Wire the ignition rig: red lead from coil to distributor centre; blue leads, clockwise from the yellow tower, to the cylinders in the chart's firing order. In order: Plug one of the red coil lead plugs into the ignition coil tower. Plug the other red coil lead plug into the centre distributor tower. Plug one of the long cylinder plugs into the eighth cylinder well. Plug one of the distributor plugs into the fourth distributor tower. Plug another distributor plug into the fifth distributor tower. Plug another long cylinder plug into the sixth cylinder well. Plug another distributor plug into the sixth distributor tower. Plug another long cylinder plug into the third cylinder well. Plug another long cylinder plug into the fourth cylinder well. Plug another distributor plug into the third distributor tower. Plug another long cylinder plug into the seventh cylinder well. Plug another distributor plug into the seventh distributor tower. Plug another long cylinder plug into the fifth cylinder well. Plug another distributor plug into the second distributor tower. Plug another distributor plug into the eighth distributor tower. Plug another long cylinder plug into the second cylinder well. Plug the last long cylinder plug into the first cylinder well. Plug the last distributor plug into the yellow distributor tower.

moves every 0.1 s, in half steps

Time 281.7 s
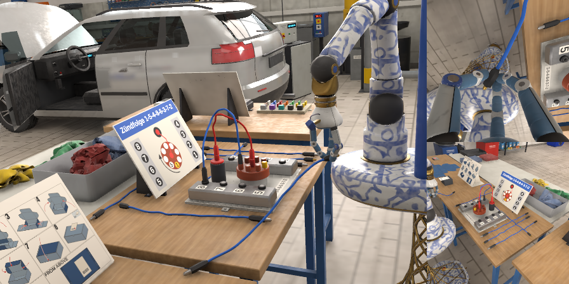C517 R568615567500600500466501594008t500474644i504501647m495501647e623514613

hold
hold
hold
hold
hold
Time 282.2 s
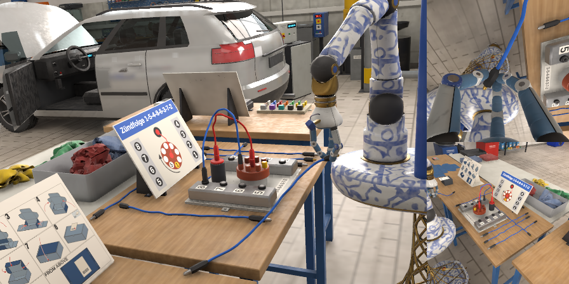C517 R568615567501600500466501594008t500474644i504501647m495501647e623514613

hold
hold
hold
hold
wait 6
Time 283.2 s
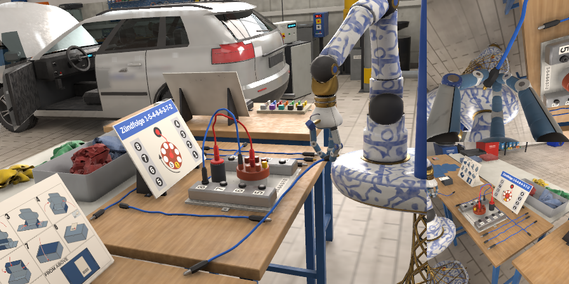C517 R568615567501600500466501594008t500474644i504501647m495501647e623514613

hold
hold
hold
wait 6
R500490504
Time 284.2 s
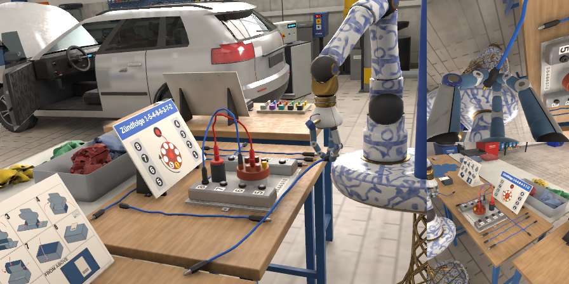C517 R568615567501600500466501594008t500474644i504501647m495501647e623514613

R499480510
R491470524
R480468539
R459476558
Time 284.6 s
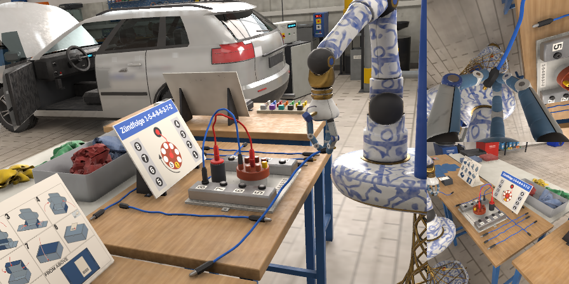C517 R566610571500600499466501594008t500474644i504501647m495501647e624514618

R442486575
R431496588
R428500600
R438500609
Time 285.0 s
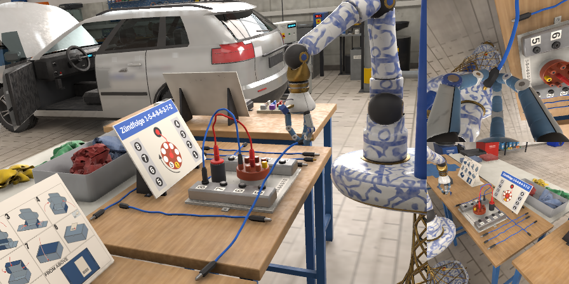C517 R554608588501600499466501594008t500474644i504501647m495501647e622514617

R452496616
R467498622
R477502625
R479508625
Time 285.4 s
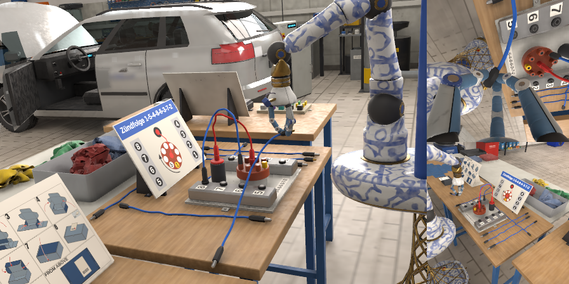C517 R544608617501600499466502594008t500474644i504501647m495501647e619514616

R481512625e461508476
R485512625
R487504623
R486486613
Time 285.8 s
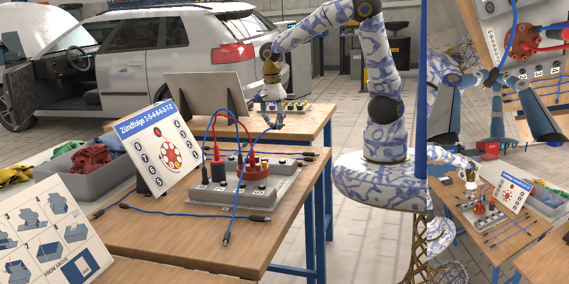C517 R541610644502600499466502594008t500474644i504501647m495501647e608517612

R477470597502498504500
R446472569495492520500
R418482544486484535500
R418492526479476549500
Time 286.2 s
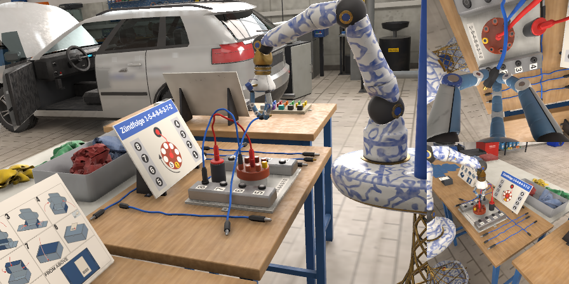C517 R530604660489599493460502592008t500474644i504501647m495501647e598520615

R435502514473472557500
R450508507469474556500
R454516501467474552500
R458526494463472552500e449530553
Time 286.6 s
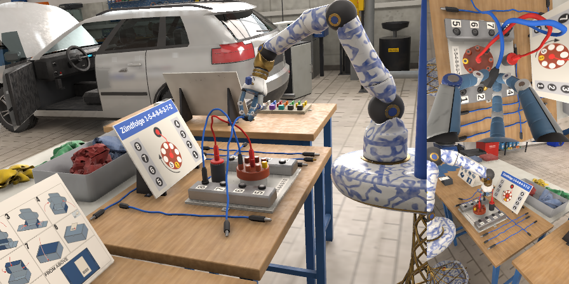C517 R517606661457584467441502581008t500474644i504501647m495501647e594522625

R465536486457472554500e434546567
R473548481453472554500e425564582
R481556475449470551500e421582592
R485562473449472545500
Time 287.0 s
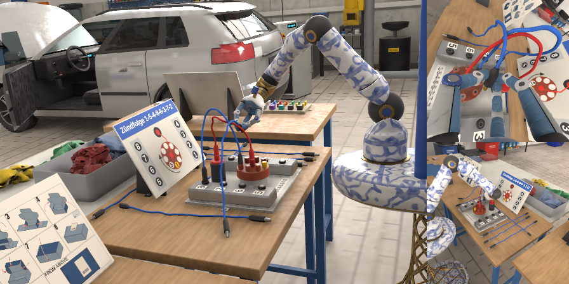C517 R511614656443548433424501565008t500474644i504501646m495501647e578535641

R489566473454476538500
R495570476467484524500
R497568482481492513500
R499552488492496506500
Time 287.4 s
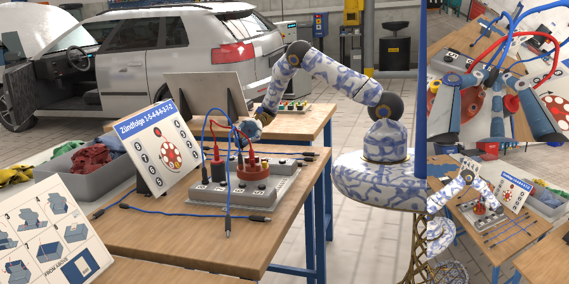C517 R509628651446519418416500555008t500474644i504501646m495501647e567554656

R500534496
R502518498
hold
hold
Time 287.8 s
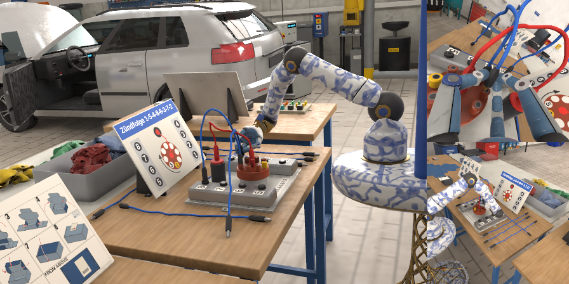C517 R509632651447517417416500554008t500474644i504501646m495501647e566558657

hold
hold
R498502500496500504500
R494504502488500507500e505520526
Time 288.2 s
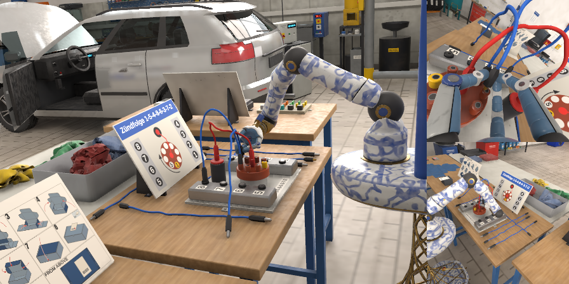C517 R509632651446516417416500554008t500474644i504501646m495501647e566559658

R490506503485500511500
R492506504485502511500e506532534
R494508502490502507500e508524531
R498508502e509514523
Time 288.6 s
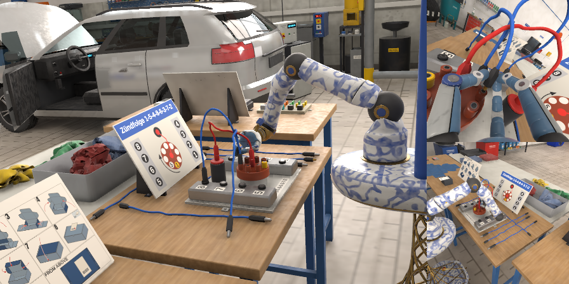C517 R507634651445504416416499555008t500474644i504501646m495501647e567565665

R500510500498500502500e503508510
R500510498e500508506
R502508502500500500500
R504506504
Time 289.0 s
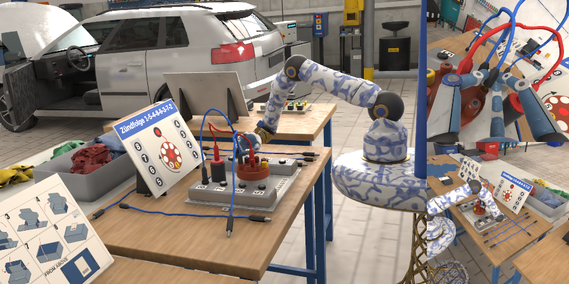C517 R507635651445502416416499555008t500474644i504501647m495501647e567567667

R504506504
hold
hold
hold
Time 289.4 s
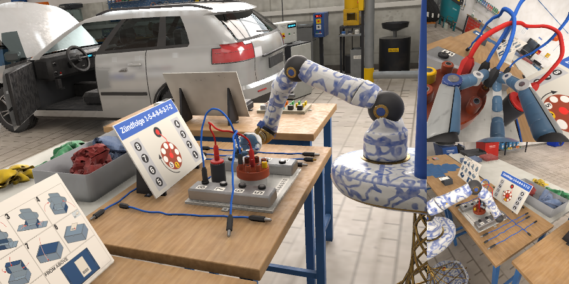C517 R507636652445502416416499555008t500474644i504501647m495501647e567567667

hold
hold
R500504502500500500500
R502504504496500504500
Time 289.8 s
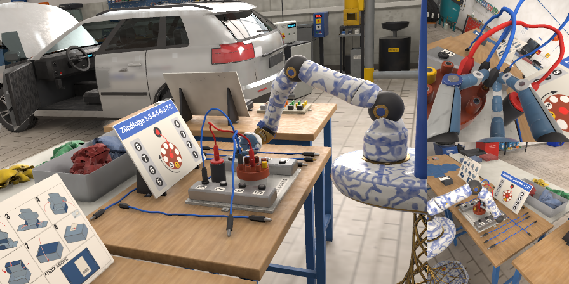C517 R507636652445502416416499555008t500474644i504501647m495501647e567567667

R502506504494500506500e509516521
R502508504
R502510502e509510517
R500512500
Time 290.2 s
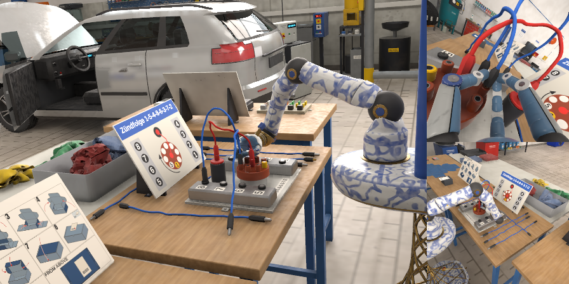C517 R508637652445498416416498555008t500474644i504501647m495501647e569570671

R500514502
R500516502
R500518502
R500520502
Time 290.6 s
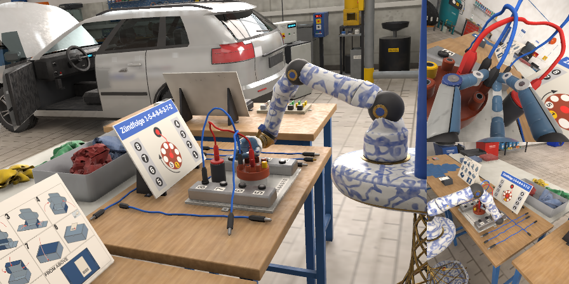C517 R508638652445498416416499555008t500474644i505501647m496501647e569571671

R500516500
Ri467483470
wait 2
R500510502t500513495i479490486m519490486
R500506502t500501500i498499499m502499499
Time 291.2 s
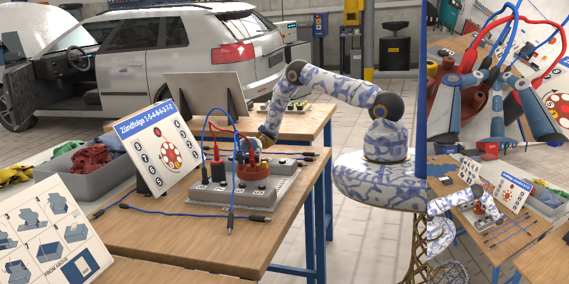C517 R508639652445497416416499555008t500474644i506501647m497501646e569572672

R500502502t500499500i501500500m499500500
R502496502t500499500i501501500m499501500
R508492506t500499499i501501499m499501499
R519486515t500499499i501501499m499501499
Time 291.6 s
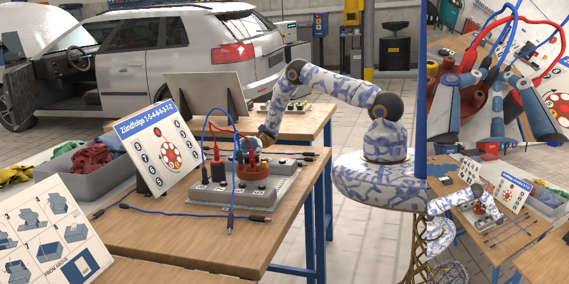C517 R508638653445498416416498555014t500471645i509503648m494503647e570571672

R535474528504500496500t500491500i508505499m491505499
R548456533511498489500t500489501i516510498m482510499
R557432521519486479500t500491502i516511500m481511500
R556414503528474471500t500497501m487508500e525400445
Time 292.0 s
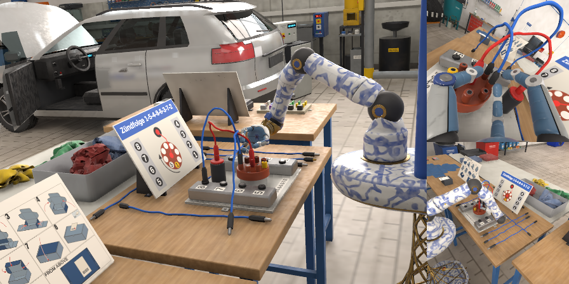C517 R518629658448510415415502552039t500461646i520510646m481510646e575558670

R545410480534462468500t500501501e516404425
R532414460538452468500t500503500i502502500
R517426443542446470500t500504501
R504438430545446474500t500505500
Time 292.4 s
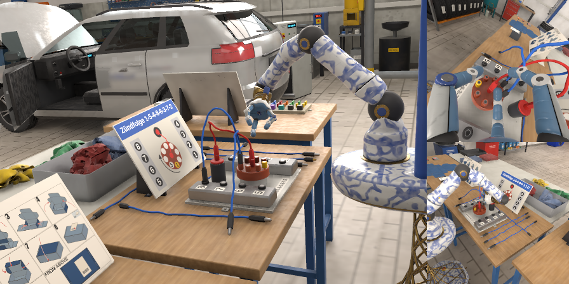C517 R527613651482543411404512525047t500463646i525514647m475514646e578540653

R494452424545446480500t500505500
R490466419545446484500t500505500
R486478419545446490500t500505500
R482482419546446495500t500503500
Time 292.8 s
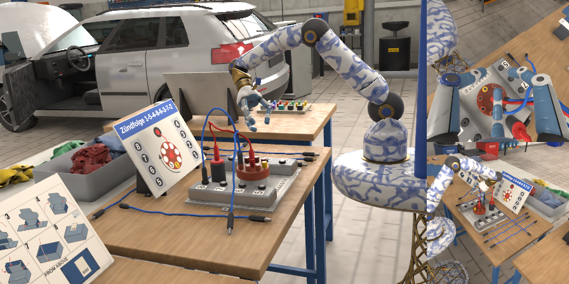C517 R526605635520570432402520492043t500469647i526515647m475514646e577534636

R482488419546446499500
R482492419544444504500
R482496419542442510500
R480498419541442514500
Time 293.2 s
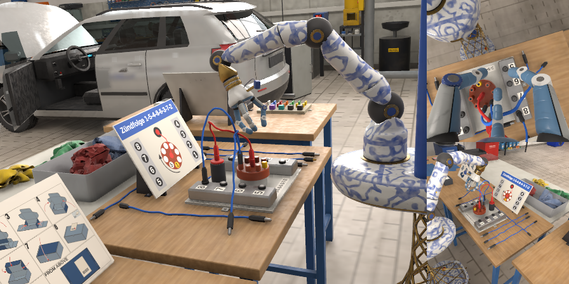C517 R523604621538586467410526464043t500471647i526515647m475514646e576533620

R481500417541440518500
R481504413539438524500
R481508411535434528500
R481510411528432530500e540488432
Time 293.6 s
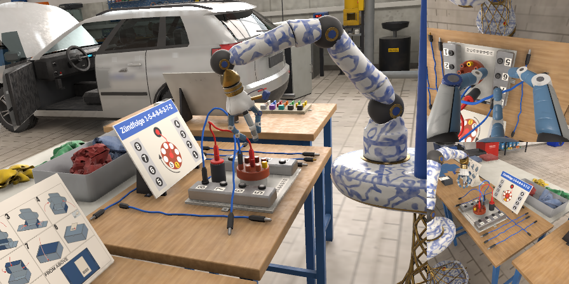C517 R517605602526595515433529431043t500471647i526515647m475514646e580531604

R479514409522430531500
R479518407516428531500
R475528407509426525500
R469542408503424516500
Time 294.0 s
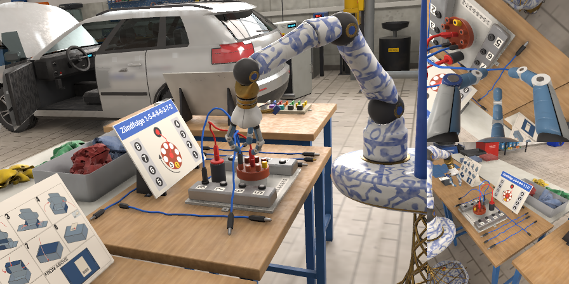C517 R510609582492594532472529409043t500471647i526515647m475514646e587529594

R462568418499420510500
R462590432498420504500
R462612460498426502500
R461626486498436502500
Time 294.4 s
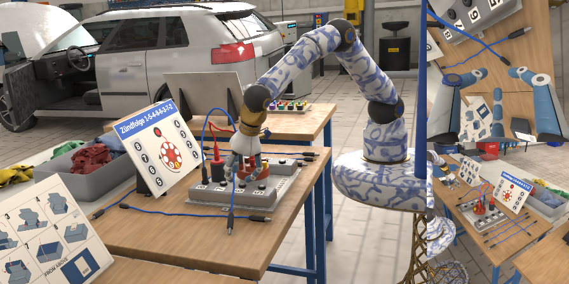C517 R501627567472593522526530408043t500471647i526515647m475514646e582534590

R464620502496454500500
R469604508496474500500
R477576513498488502500
R485548511
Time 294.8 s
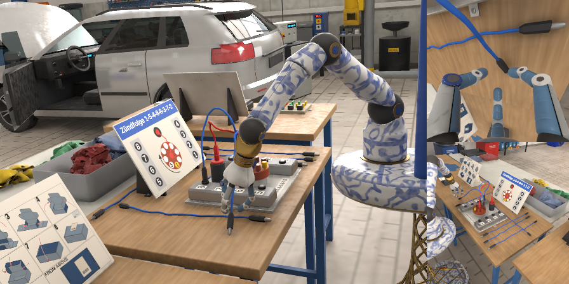C517 R494649567468594514547529417043t500471647i526515647m475514646e573543589

R493524510
hold
hold
hold
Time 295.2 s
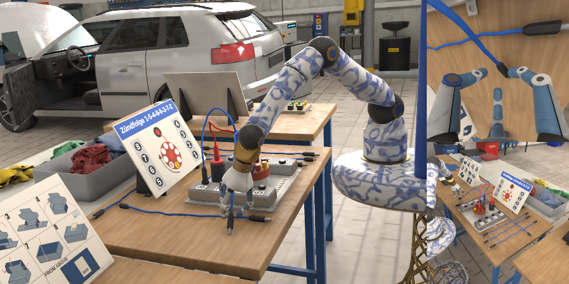C517 R493652568468594514547529417043t500471647i526515647m475514646e571544589

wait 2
R500500500t500512501i505503500m507496502
hold
Rt500513500i505503500m507496501
Rt500508499m510495499
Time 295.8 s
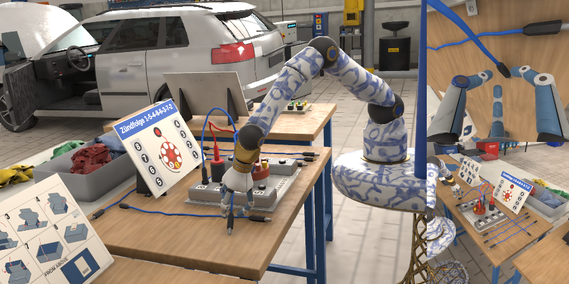C517 R493652568468594514547529416035t500481648i529517647m480511648e571545589

hold
hold
hold
hold
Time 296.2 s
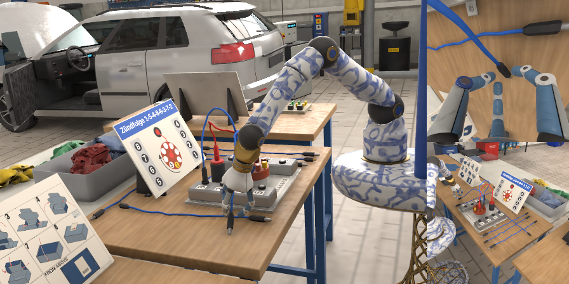C517 R493652568468594514547529416026t500487647i531518647m488507647e571545589

hold
R500502502
R500508502
R498514502
R498518504
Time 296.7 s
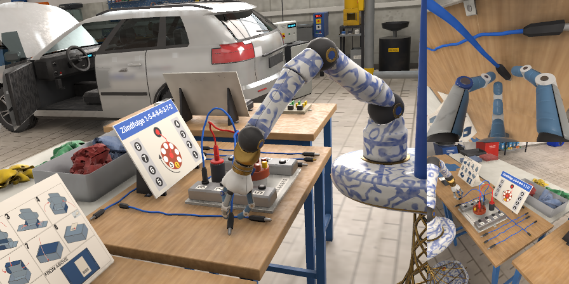C517 R493654568468594514547529416026t500487647i531518647m488507647e570545589

R496520504498498500500
R496518504
R496512502500500500500
R498508500
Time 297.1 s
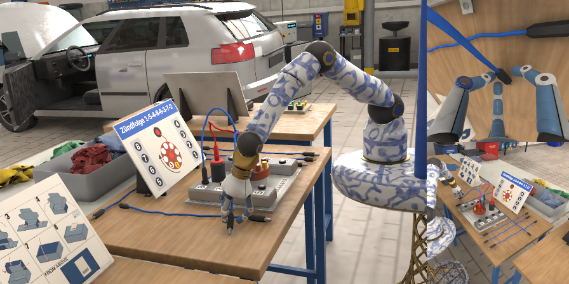C517 R492657569468594513547528417026t500487647i531518647m488507647e569548589

R500504500
hold
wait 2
Rt500505500i495497500m505497500
hold
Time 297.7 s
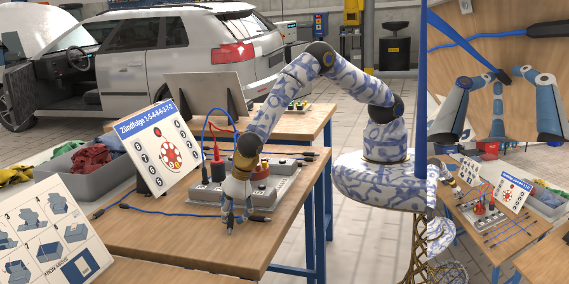C517 R492658569468594513547528417026t500487647i531518647m488507647e569548588

Rt500505500
Rt500505500i495497500m505497500
Rt500505500i495497500
Ri495497500
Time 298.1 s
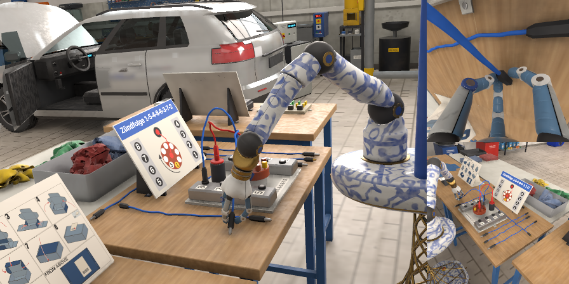C517 R492658569468594513547528417014t500493647i525515647m493505648e569548588

Ri495497500
Rt500509494i489494495m513492491
Rt500518488i479488488m523486482
Rt500524483i471483481m530481473
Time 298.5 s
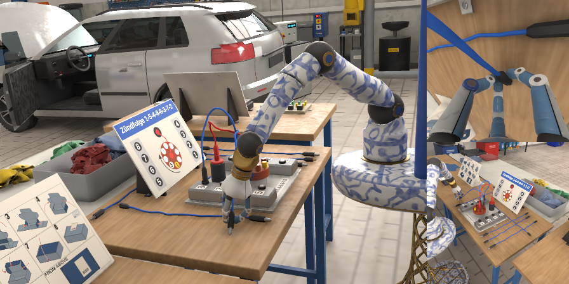C517 R492658569468594513547528417009t500495646i522513646m495504647e569548588

Ri472484483m529482474
Ri473485484
Rt500522485
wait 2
R500490500
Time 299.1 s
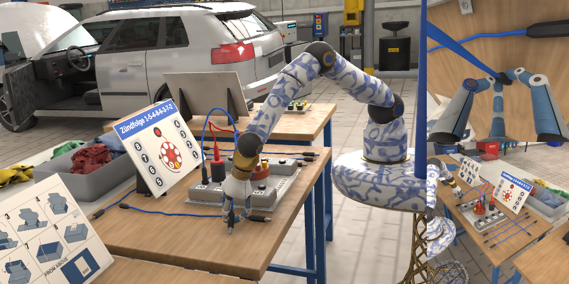C517 R492658569468594513547528417008t500495646i521512645m495504647e569548588

R500478502
R500458502502498500500
R500440502504496498500
R502420506512494497500
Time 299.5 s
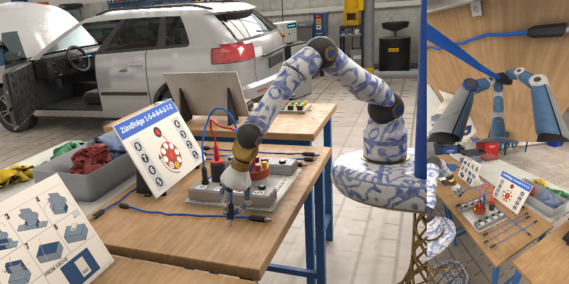C517 R492649569468594514549529418008t500495646i521512645m495504647e571544591

R501404510518488497500e532468500
R503388512526482497500e536468496
R507382520534480496500
R514392545538478498500
